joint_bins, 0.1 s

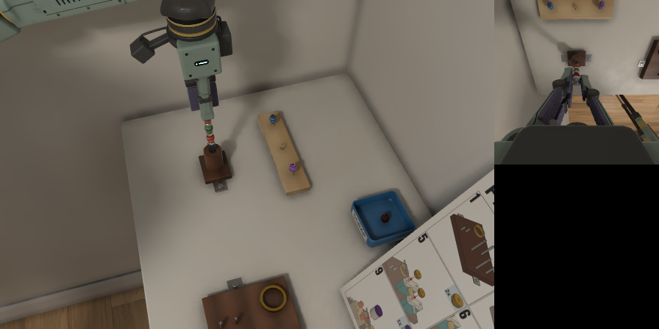R joints -52 106 71 99 70 106 159, 700 0 973, 0 0 -100, -52 -85 0, 13. Torso joints 583. Camera 401 -405 1495, 40 43 -81, 70 -72 -4

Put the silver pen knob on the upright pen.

128 128 128 128 128 128 128 1 128
